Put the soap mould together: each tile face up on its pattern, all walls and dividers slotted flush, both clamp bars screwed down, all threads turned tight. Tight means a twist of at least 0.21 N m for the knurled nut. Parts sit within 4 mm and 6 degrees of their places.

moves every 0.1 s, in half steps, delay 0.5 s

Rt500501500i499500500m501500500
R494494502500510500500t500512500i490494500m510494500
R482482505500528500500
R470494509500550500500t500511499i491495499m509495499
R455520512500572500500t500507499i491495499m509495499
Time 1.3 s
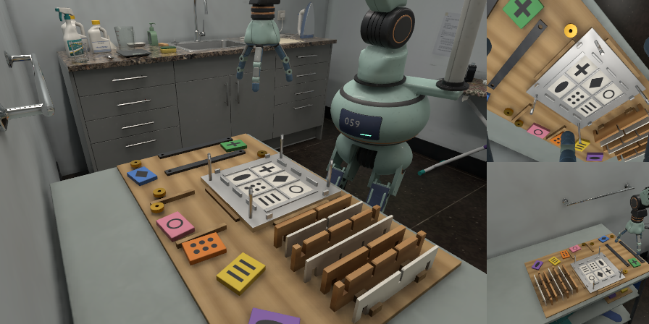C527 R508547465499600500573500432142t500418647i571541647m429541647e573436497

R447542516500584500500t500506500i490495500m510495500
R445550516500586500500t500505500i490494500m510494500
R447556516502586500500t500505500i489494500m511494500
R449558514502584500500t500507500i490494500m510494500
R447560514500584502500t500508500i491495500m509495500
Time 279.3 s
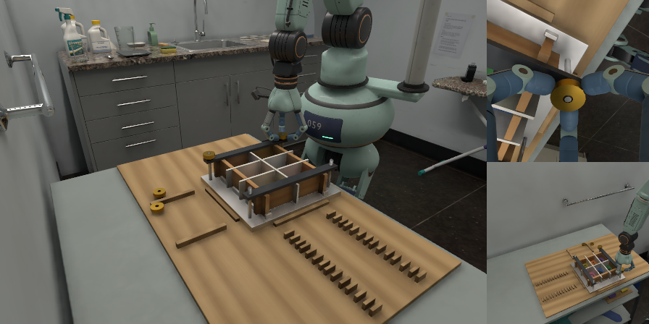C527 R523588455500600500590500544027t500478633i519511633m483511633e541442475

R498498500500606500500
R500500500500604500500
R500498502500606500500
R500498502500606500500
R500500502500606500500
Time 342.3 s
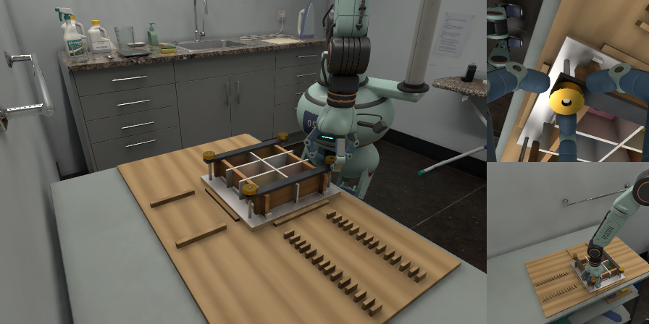C527 R548587415499600499416499445037t500474633i523513633m477513633e556448457

R498500500502398500500
R498500500500398500500
R500500500500400500500
R500500500500398500500
R498500500502398500500
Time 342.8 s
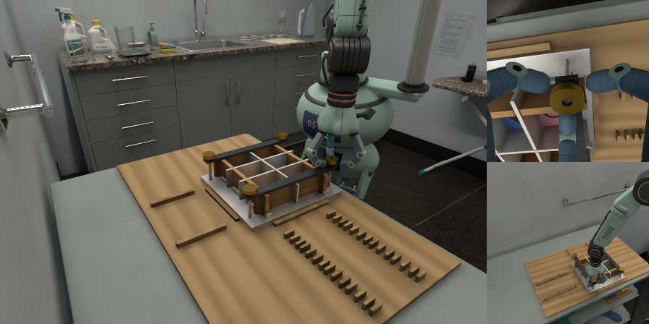C527 R548587415499600499500499400037t500474633i523513633m477513633e556448457

R498500500502398500500
R500500500500398500500
R500500500500398500500
R500500500500396500500
R500500500500396500500
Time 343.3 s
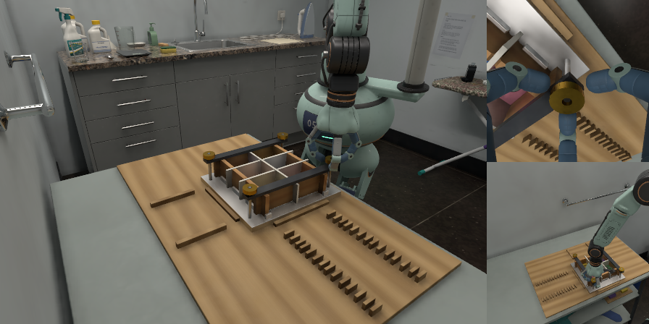C527 R548587415499600499583500444037t500474633i523513633m477513633e556448457

R500500500500398500500
R500500500500398500500
R500500500500406500500
R500500500500440500500
R500500500500478500500
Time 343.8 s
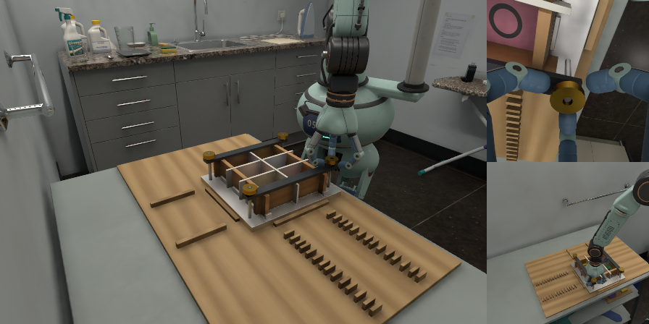C527 R548587415499600499593501537037t500474633i523513633m477513633e556448457

hold
hold
R500500500500504500500t500505500i496498500m505497500
R500500500500506500500
R500500500500508500500i496497500m505497500
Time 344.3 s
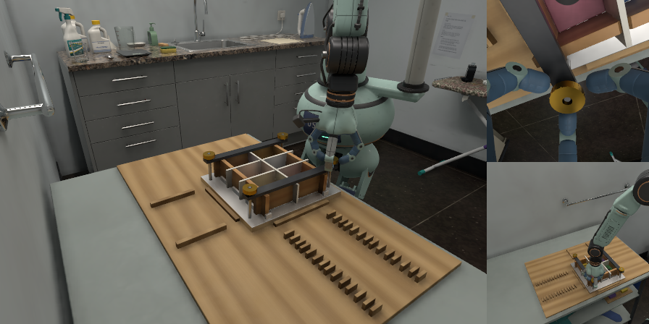C527 R548587415500600499535501594037t500474633i523513633m477513633e556448457

R500500500500512500500t500503500i496497500m505497500
R500500500500524500500t500498500i496497500m501500499
R500500500500540500500i496498500m500500499
R500500500500568500500t500501499i498500499m503498498
R500500500500592500500t500504498i495498497m506496497
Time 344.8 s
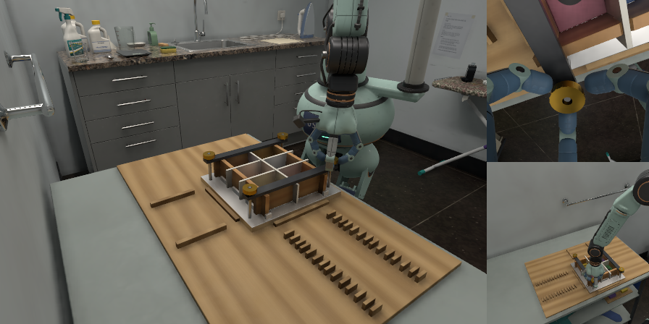C527 R548587415500600499536501593031t500477633i521512633m480511633e556448457

R500500498500604500500t500505498i494498496m507496496
R500500498500608500500t500504498i493497496m508495496
R500500500500606500500t500504498i492497495
R500500500500608500500t500504498i491497495m508494495
R500500500500608500500t500505497i490497494m509494494
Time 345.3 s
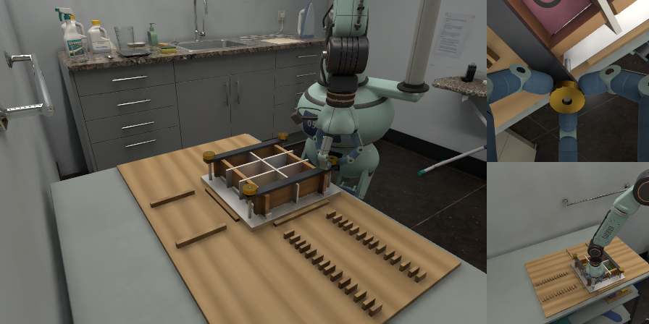C527 R548587415500600499565501576027t500477633i518509633m482511633e556448457

R498500500500606500500
R498500500500606500500
R498500500500608500500t500504498
R500500500500606500500m509493494
R500500500500606500500
